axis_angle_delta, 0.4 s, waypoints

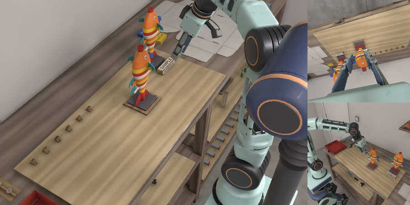R 391 -276 339, 35 0 -94, 0 100 0, 40. Base. Camera -89 658 1121, 38 -61 -70, -85 -53 0

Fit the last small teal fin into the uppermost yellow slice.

position: -2.7 0.0 1.6; rotation: 0.51 0.86 0.05 0.6
base: 0.0 0.0 0.0
